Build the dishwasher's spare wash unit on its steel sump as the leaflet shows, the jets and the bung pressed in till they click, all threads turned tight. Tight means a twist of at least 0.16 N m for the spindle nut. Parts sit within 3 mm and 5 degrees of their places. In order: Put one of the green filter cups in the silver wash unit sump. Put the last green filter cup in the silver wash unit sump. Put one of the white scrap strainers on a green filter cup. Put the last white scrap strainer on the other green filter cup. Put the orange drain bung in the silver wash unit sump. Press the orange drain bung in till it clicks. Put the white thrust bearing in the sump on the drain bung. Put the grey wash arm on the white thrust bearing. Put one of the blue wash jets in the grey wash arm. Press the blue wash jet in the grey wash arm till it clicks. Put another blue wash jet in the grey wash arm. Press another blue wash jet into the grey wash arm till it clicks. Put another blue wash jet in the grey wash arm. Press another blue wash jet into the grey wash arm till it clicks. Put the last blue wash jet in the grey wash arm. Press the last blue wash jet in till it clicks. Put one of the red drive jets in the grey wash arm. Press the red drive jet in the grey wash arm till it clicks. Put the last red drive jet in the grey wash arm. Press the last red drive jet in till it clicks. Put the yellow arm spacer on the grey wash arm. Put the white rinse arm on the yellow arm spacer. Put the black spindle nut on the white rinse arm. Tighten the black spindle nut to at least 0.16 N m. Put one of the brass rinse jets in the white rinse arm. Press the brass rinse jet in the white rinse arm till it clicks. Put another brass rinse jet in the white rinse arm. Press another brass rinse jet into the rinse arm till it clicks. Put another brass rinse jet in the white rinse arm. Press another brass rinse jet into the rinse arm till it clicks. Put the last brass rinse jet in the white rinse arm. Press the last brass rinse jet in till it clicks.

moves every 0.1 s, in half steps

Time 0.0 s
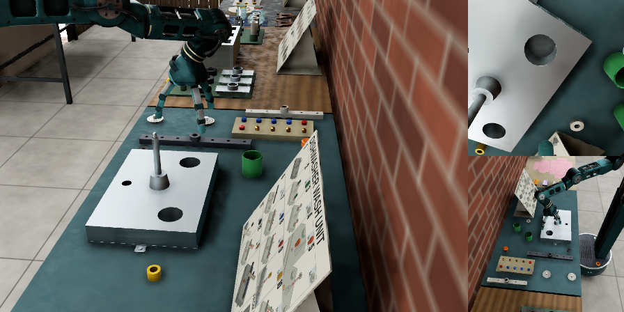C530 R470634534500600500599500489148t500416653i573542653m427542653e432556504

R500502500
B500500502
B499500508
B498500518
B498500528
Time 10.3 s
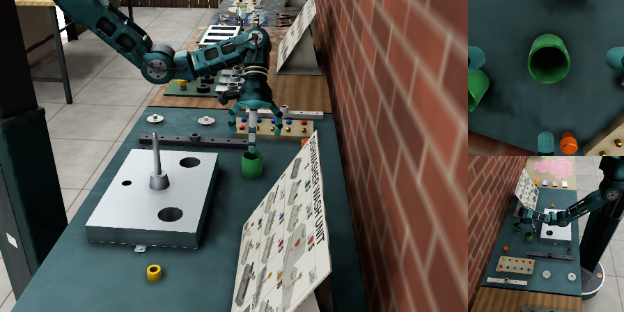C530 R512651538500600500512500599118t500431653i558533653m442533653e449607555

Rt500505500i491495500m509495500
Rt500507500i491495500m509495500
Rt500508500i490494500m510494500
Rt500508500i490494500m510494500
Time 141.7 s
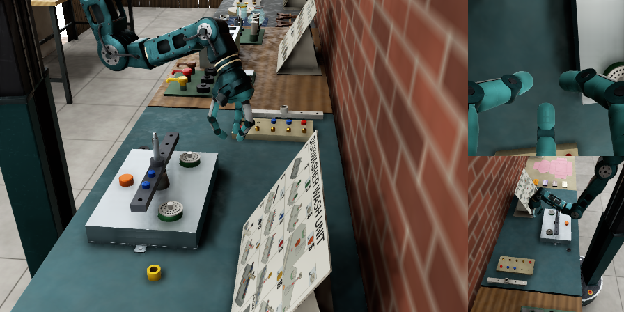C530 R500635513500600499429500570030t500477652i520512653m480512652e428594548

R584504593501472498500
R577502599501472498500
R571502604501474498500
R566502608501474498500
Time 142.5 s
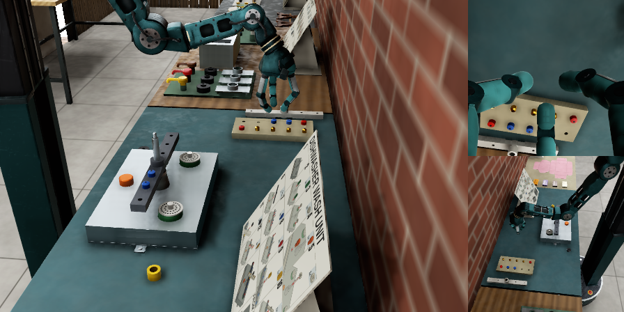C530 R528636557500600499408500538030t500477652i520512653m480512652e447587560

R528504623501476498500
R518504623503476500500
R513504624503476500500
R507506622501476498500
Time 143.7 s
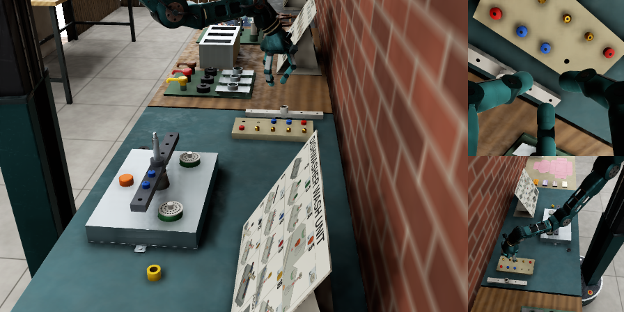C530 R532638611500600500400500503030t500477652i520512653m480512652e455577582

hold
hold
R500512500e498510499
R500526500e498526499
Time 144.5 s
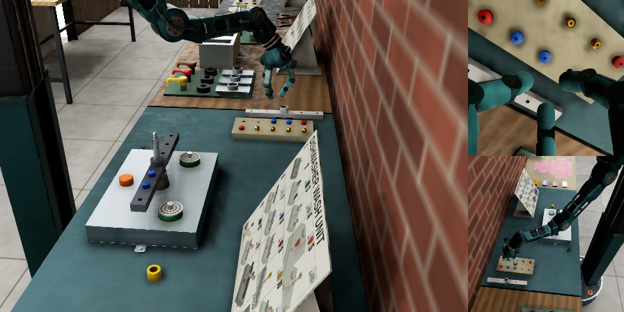C530 R532650610500600500400500503030t500477652i520512653m480512652e455586582

R500546500e500544500
R500544500e500544500
R500536500e500544500
R500520500e498534499
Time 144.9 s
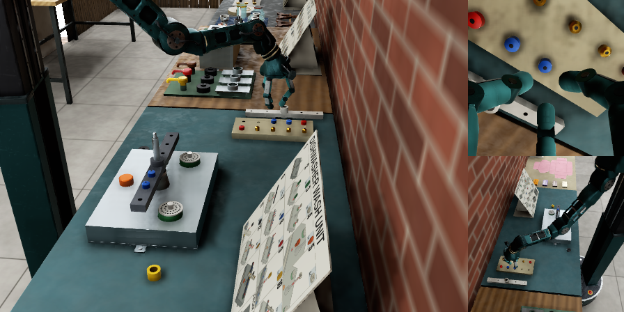C530 R532658610500600500400500503030t500477652i520512653m480512652e455595582

R500508500
hold
hold
hold
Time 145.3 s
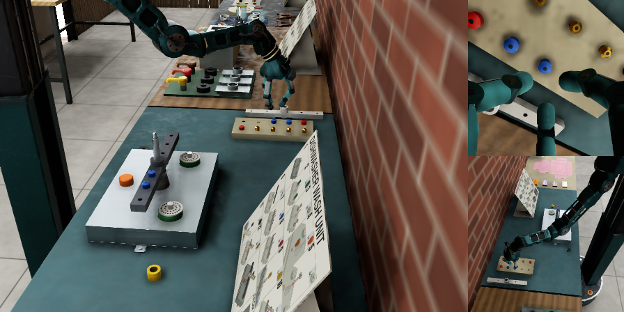C530 R531658610500600500400500503030t500477652i520512653m480512652e455597582

R500516500
R502530501
R502544501
R502550501
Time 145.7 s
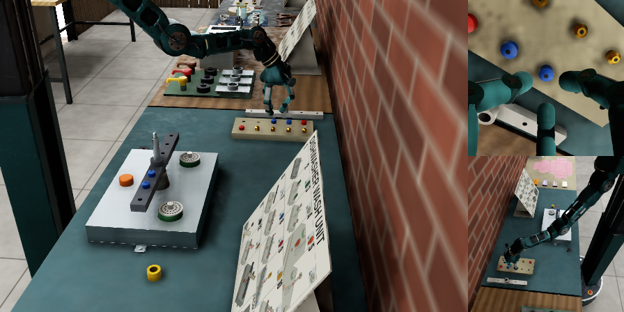C530 R532664611500600500400500503030t500477652i520512653m480512652e456596582

R500548500
R500540500
R500530500
R498522499
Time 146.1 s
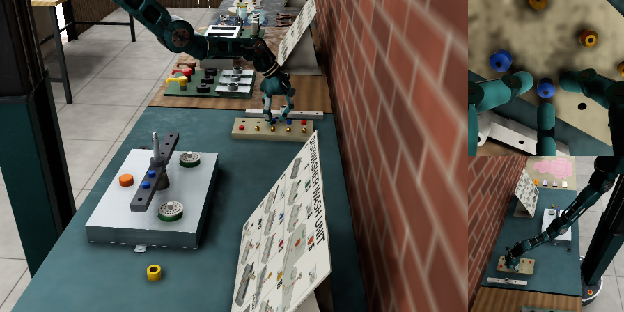C530 R532672611500600500400500503030t500477652i520512653m480512652e458594583

R500512500
hold
hold
R500504500
R500502500
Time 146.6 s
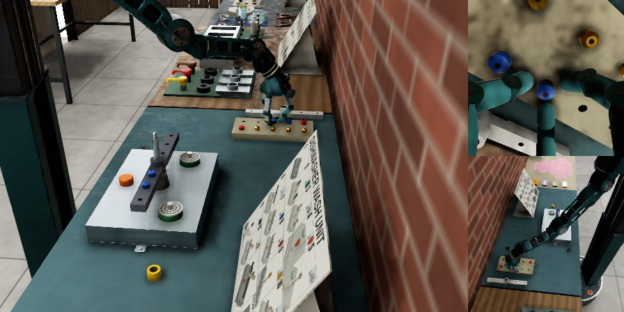C530 R532672611500600500400500503030t500477652i520512652m480512652e458594583

hold
hold
Rt500503500i498499500m502499500
Rt500505500i496498500m504498500
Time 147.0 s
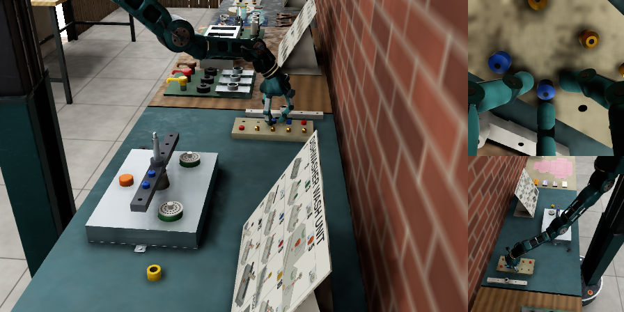C530 R532672611500600500400500503028t500478652i520511653m481511652e458594583

Rt500505500
Rt500505500i495497500m504498500
Rt500505500i495497500m504498500
Rt500505500i495497500m504498500
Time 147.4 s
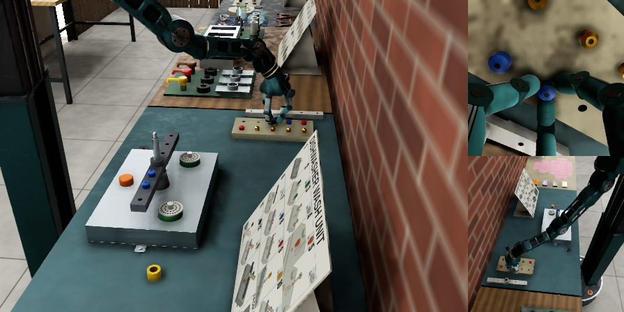C530 R532672611500600500400500503017t500485653i515509653m485509653e458594583

Rt500505500i495497500m504498500
Rt500501499i498499499m501499499
Rt500505497i493496496m507496496
Rt500510495i487493493m512493493
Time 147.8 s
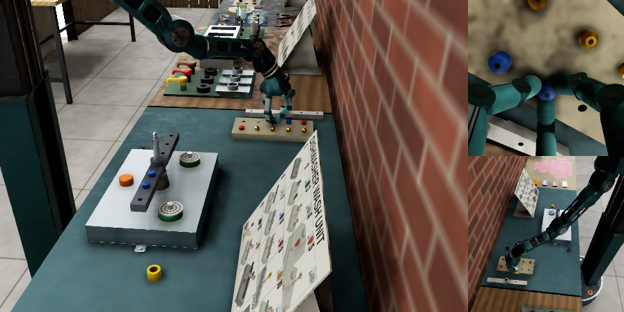C530 R532672611500600500400500503014t500486652i514508653m486508652e458594583

R500500500t500512494i484491491m515491491
R500488500
R501474498
R505460493500502500500
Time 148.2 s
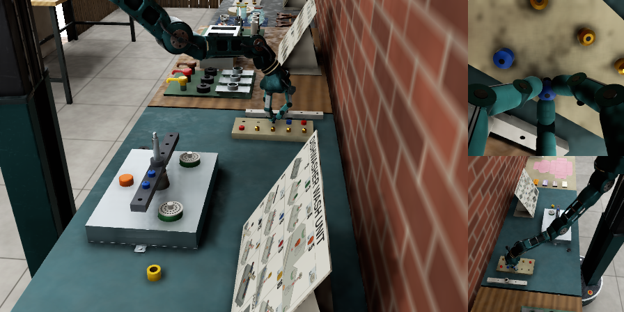C530 R532669611500600500400500503012t500487652i513507652m487508652e457595583

R509452484500504500500
R512446462500510500500
R510444434497514500500
R501448408498518503500
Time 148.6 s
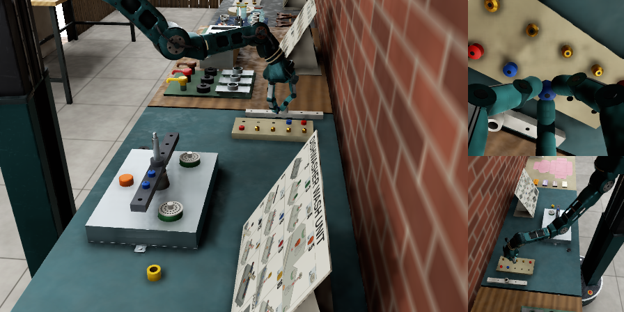C530 R534657601501600499401501510012t500487652i513507652m487508652e455598579

R492454389498520503500
R481464381498522503500
R471472382500522503500
R463478383500522503500
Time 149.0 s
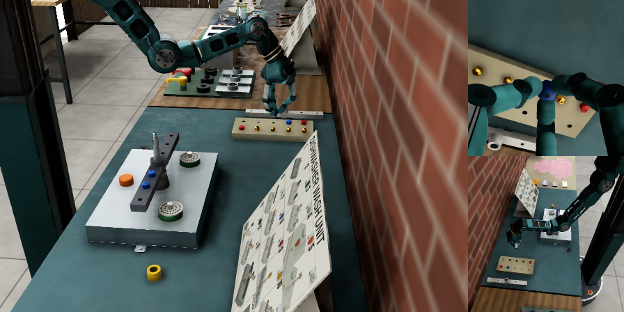C530 R530649579499600499403499524012t500487652i513507652m487508652e451604568

R454482384499522504500
R444486389499522504500
R437488392499522504500
R429490396500520503500
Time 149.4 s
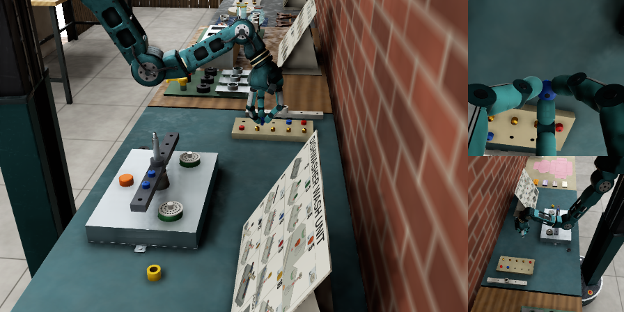C530 R517645553496600501409496541012t500487652i513507652m487508652e442609559

R423490401499520502500
R414492410499522502500
R408492415500524503500
R400492422500522503500
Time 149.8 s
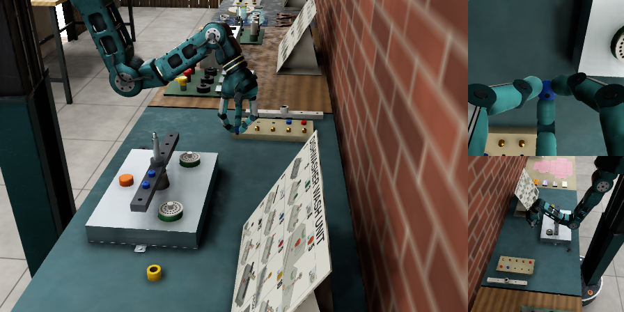C530 R498643534496600502417496555012t500487652i513507652m487508652e430614553

R396494429500522503500
R392494438499522502500
R388494448499524502500
R387494459499524502500
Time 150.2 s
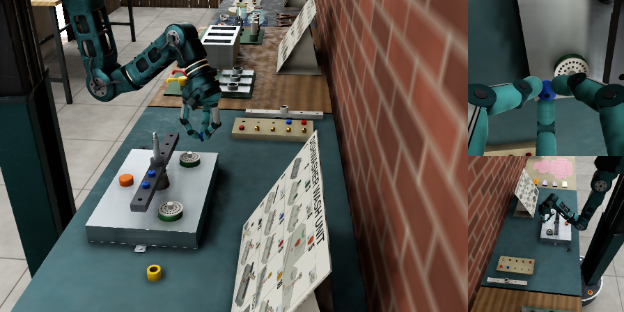C530 R478641523496600503425495566012t500487652i513507652m487508652e414618553

R390496469497522500500
R402500480497518500500
R418504488497516498500
R443510494496512495500
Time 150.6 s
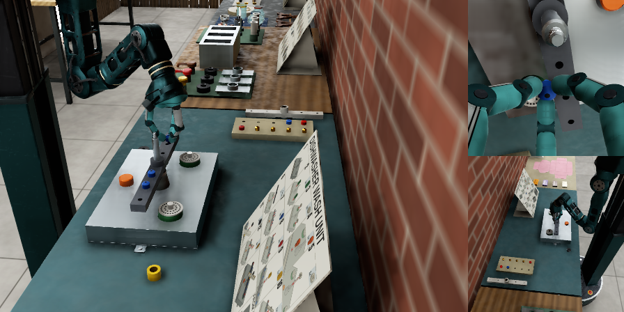C530 R456641518499600502436498577012t500487652i513507652m487508652e400618559

R465514497496508495500
R484512498
R496506499497500500500
hold
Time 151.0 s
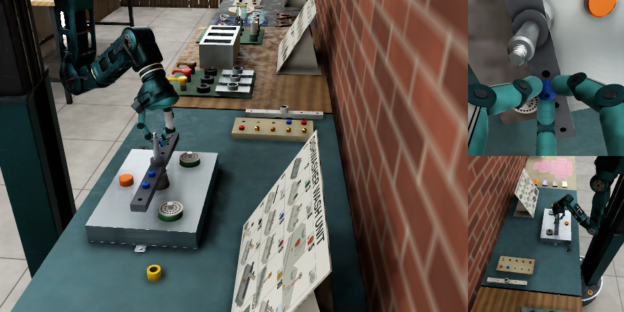C530 R453642518500600500438500578012t500487652i513507652m487508652e394617564

hold
R500516500
R501526498
R500526500
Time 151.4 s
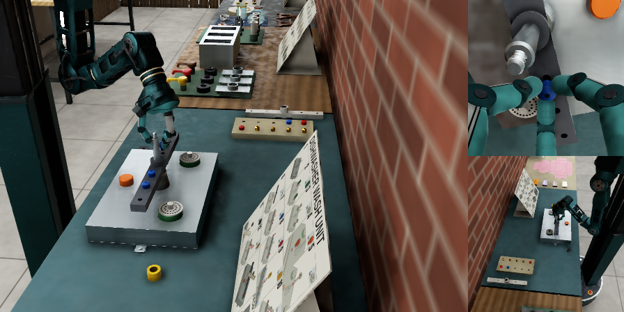C530 R453645518500600500438500578012t500487652i513507652m487508652e393617564

R501520498
R500516500
R500514500
hold
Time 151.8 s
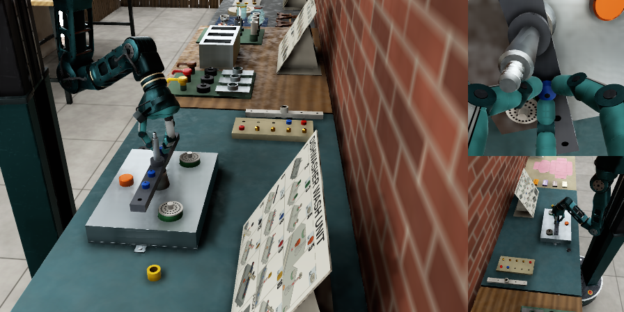C530 R453648518500600500438500578012t500487652i513507652m487508652e391617565

hold
R500502500
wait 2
R500504500t500508496i489494494m510493495
R500506500t500503499i496498498m504498498
Rt500499500i501500500m499500500
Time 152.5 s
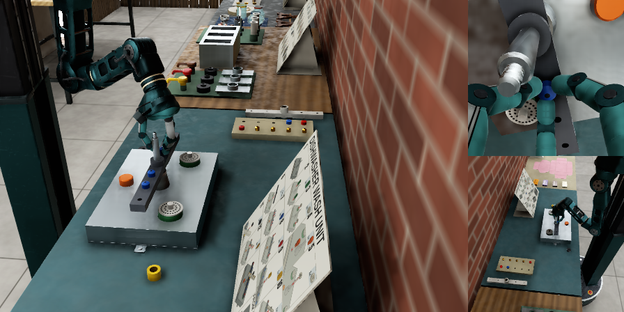C530 R453649518500600500438500578013t500487652i513508652m487508652e391617565

Rt500499500
R500496500t500498500i501501500m499501500
R500490500t500498500i502501500m498501500
R499484502t500496500i503502500m497502500
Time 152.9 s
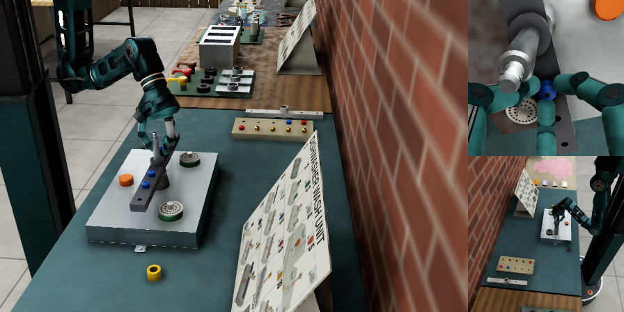C530 R453648518500600500438500578018t500484652i515509653m485509652e391617565

R499482502
Rt500497500m499501500
R500498500t500498500
hold
hold
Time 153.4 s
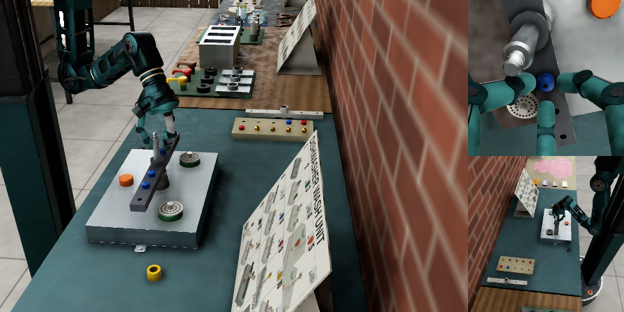C530 R453645518500600500438500578024t500480652i518510653m482510652e392617564

Rt500503500i497498500m502499500
Rt500505500i495497500m504498500
Rt500505500m504498500
Rt500505500i495497499m504498500
Rt500505500i495497499m504498500
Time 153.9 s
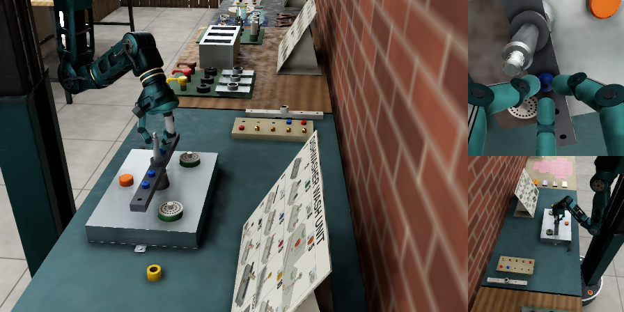C530 R453645518500600500438500578014t500485652i513507653m486508652e392617564

Rt500505500i495497500m504498500
Rt500505500i496498500m504497500
Rt500505500i496498500m505497500
Rt500505500i495497500m505497500
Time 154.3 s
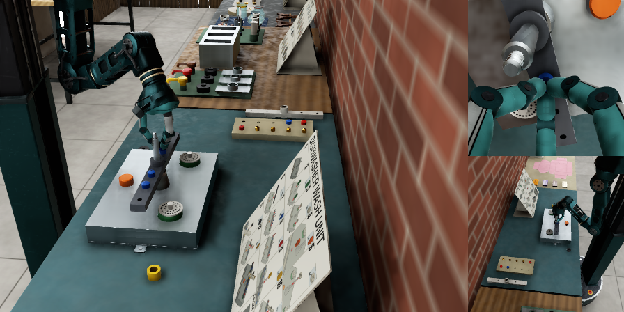C530 R453645518500600500438500578002t500491653i508505653m491505653e392617564

Rt500504500m505497500
Rt500503498i496498498m504498498
R500510500t500506497i493496496m507496496
R500518500
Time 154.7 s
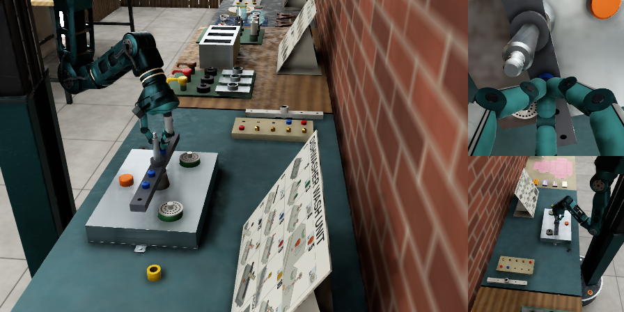C530 R453646518500600500438500578000t500492653i507504653m493504653e392617565

R500522500t500506498
R500524500t500508496i490494495m509495495
R500530500
R500536500
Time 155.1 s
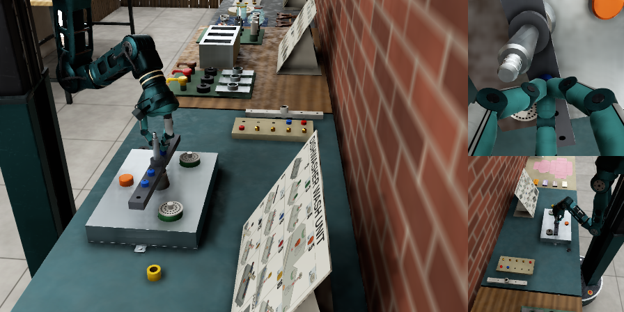C530 R453647518501600499438501578000t500493653i507504653m493504653e391617565

hold
R500536500
hold
hold
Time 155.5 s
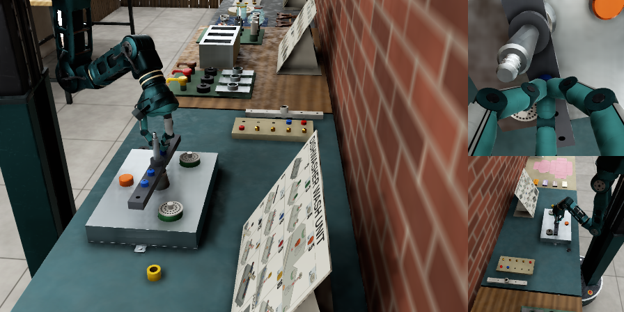C530 R453647518502600499438502578000t500493653i507504653m492504653e391617565

R500524500t500505497i493496496m507496496
R500514500t500497499i501501498m499500498
R500502500t500487500i510506500m491505500
R502488501502500501500t500484500i513508500m488507500
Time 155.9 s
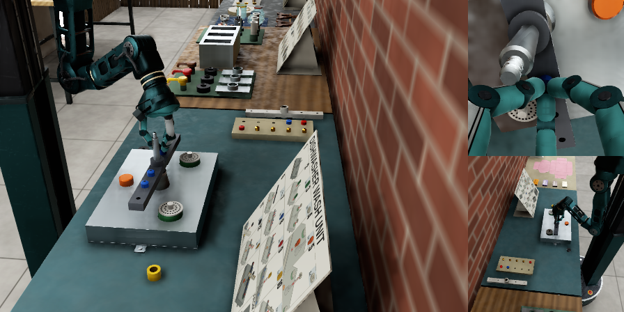C530 R453647518500600500438500578004t500490652i509505652m491505651e392617565

R510472500502498501500t500486501m489507501
R523468499502494504500t500494500
R550474499504488505500
R577484503504482505500
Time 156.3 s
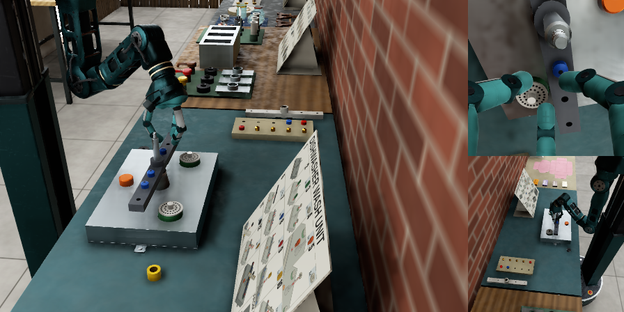C530 R458641518498600501435498576030t500477653i520511652m480512652e400618559

R597492508502478504500
R606494516500476503500
R615494527500474500500
R621494536498472499500
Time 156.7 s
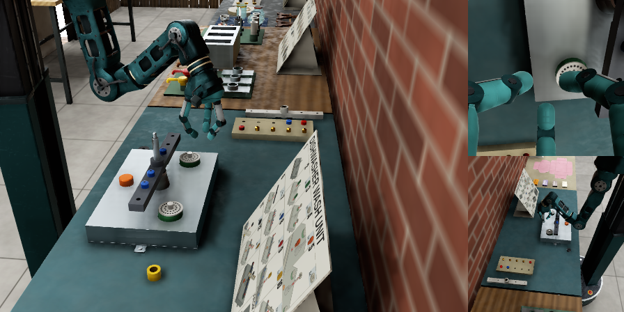C530 R479639521495600501423495563030t500477652i520512652m480512652e417617551

R623496548500470497500
R621496558501470498500
R615496569501472498500
R608496576500472497500
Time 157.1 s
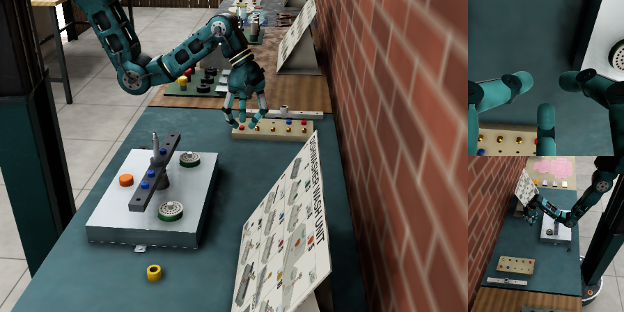C530 R507638535495600500410495544030t500477652i520512652m480512652e435612551

R600498583501472496500
R595498591501474496500
R589498599501474496500
R583500605501474496500
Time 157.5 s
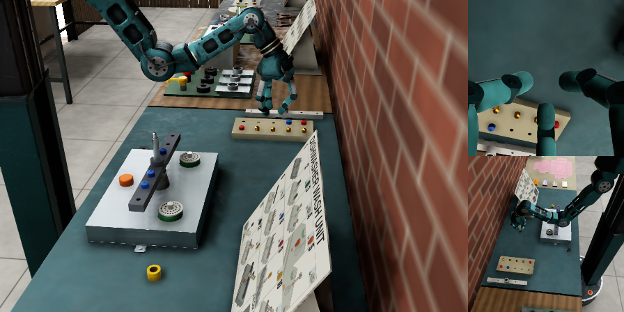C530 R525637551496600499404497528030t500477652i520512652m480512652e450605557

R572504610501474496500
R565506617502474497500
R552510620502474497500
R543514623502474497500
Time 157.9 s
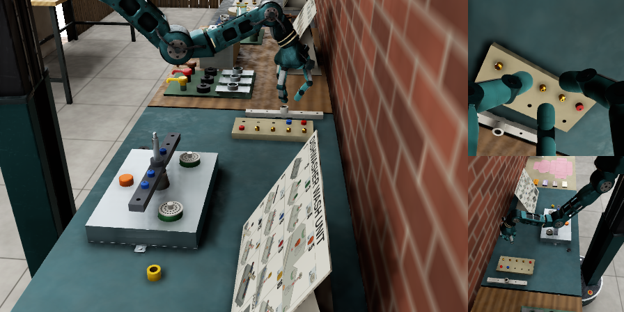C530 R540638578498600499400498506030t500477652i520512652m480512652e460597566

R533520623502476497500
R524524619502476497500
R512528604502480497500
R504530584502484497500
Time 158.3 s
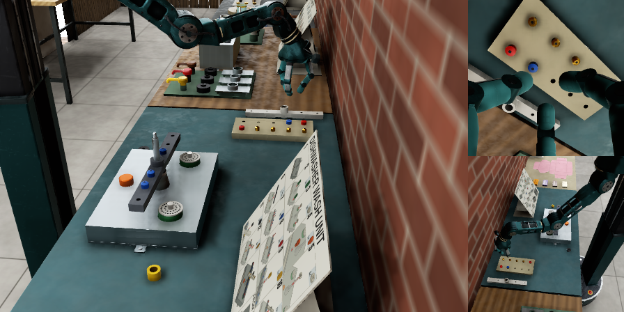C530 R544642602499600499400499491030t500477652i520512652m480512652e465590577

R499528560502488497500
R498522540503492500500
R499512519503496500500
hold
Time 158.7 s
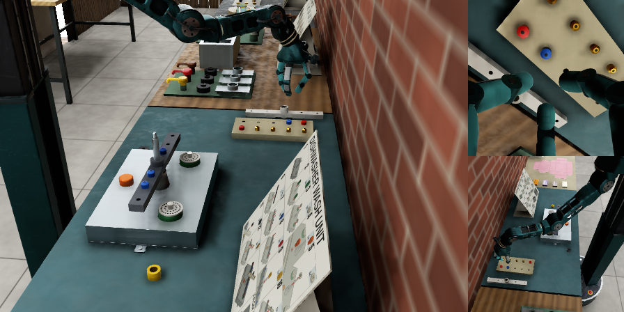C530 R544646609500600500401500485030t500477652i520512652m480512652e466587582

R498504499
hold
hold
R500512500e500510500
R501528498e500526500
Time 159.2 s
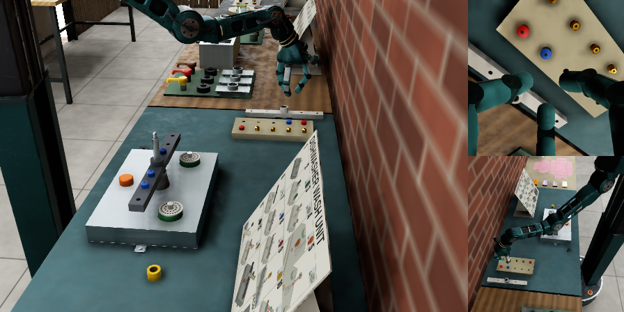C530 R544647609500600500401500485030t500477652i520512652m480512652e465588581

R501544498e500540500
R500550500e500544500
R500548500e500542500
R500538500e500540500
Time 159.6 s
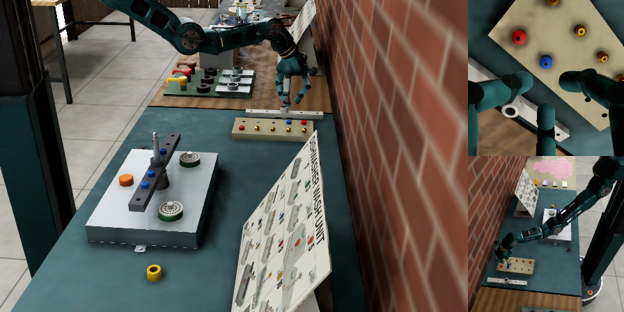C530 R544655609500600500401500485030t500477652i520512652m480512652e465596581

R500522500e500528500
R500506500
hold
hold
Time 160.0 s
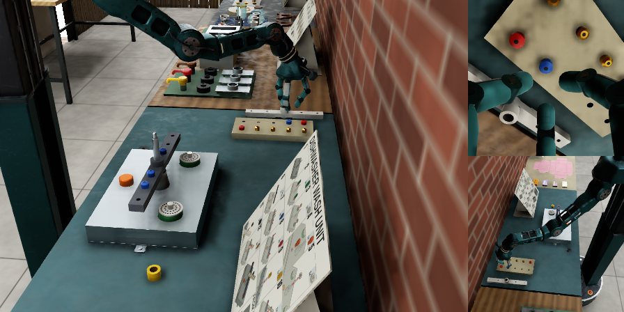C530 R544658609500600500401500485030t500477652i520512652m480512652e465600581

hold
R500522500
R500542500
R500556500
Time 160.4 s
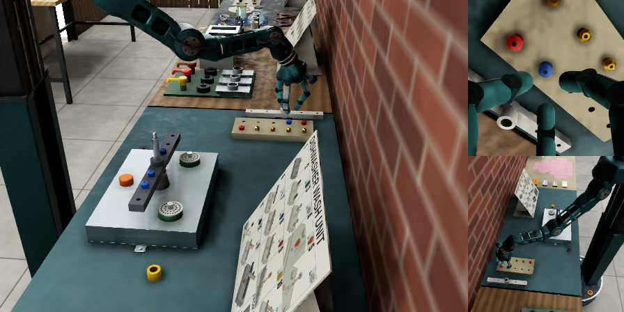C530 R544662609500600500401500485030t500477652i520512652m480512652e466600581

R500558500
R500548500
R500532500498500499500
R500516500
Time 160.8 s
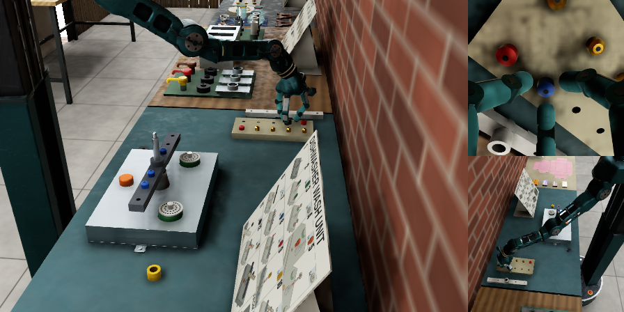C530 R544671609500600500401500486030t500477652i520512652m480512652e468597582

hold
hold
Rt500503500i498499500m502499500
Rt500505500i496498500m504498500
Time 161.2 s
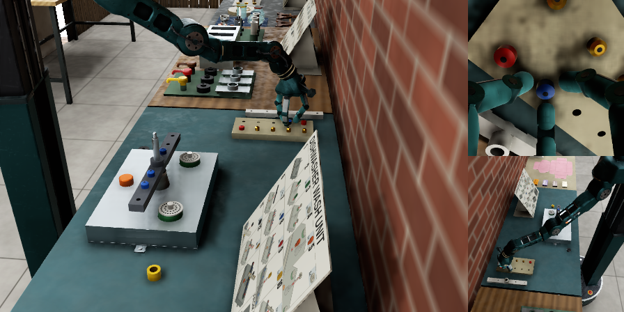C530 R544672609500600500401500485028t500478652i519511652m480511652e468597583

Rt500505500
Rt500505500i496498500m504497500
Rt500505500i496498500m504497500
Rt500505500i496498500m504497500
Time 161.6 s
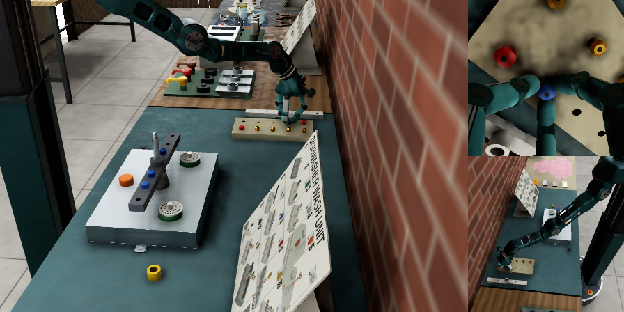C530 R544672609500600500401500485018t500484652i515509652m484509653e468597583

Rt500505500i496498500m505497500
Rt500499500i500500499m505497500
R500504500t500503498i496498498m504498498
Rt500508496i490494495m509495495
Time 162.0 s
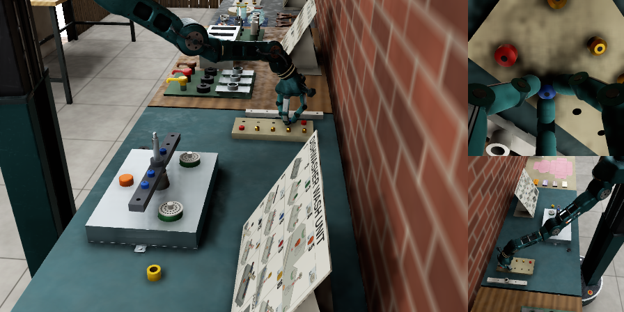C530 R544672609500600500401500485015t500485653i515508652m486508654e468596583

Rt500513494i485491492m514492491
Rt500511495i487492493m513493492
hold
R500496500m512493493
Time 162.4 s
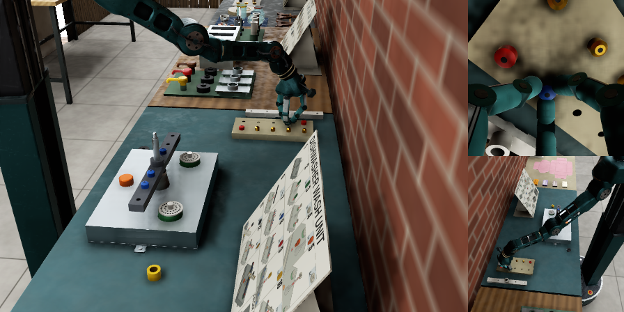C530 R544672609500600500401500485013t500486652i513508652m487507652e468596583

R500488500
R500484500
R498486499
hold
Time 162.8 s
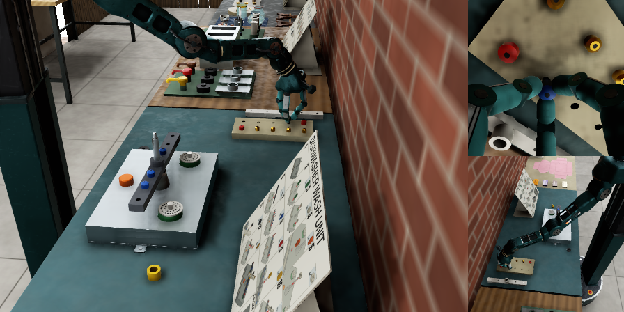C530 R544669609500600500401500485013t500486652i513508652m487507652e467598582

hold
hold
hold
R500496500
R500486500e502484501
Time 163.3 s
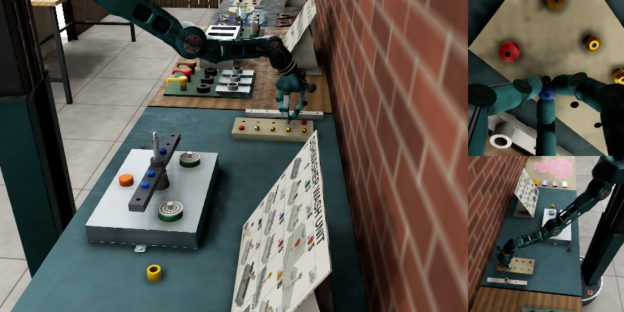C530 R544668609500600500401500485013t500486652i513508652m487507652e466598582

R500470500e503464500
R500456500e502454501
R498448499e498458499
R498446499e498458499
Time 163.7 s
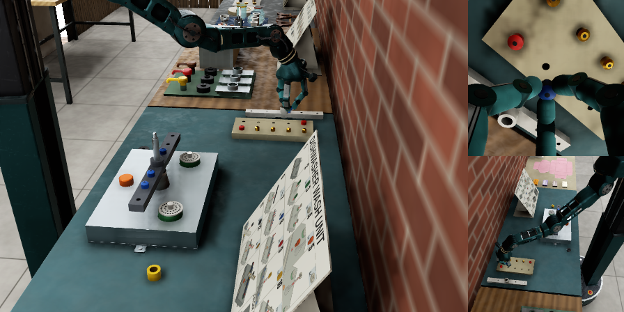C530 R544658609500600500401500486013t500486652i513508652m487507652e466590582

R500452500e500454500
R500458500e502452501
R500458500e502454501
R500462500e502454501
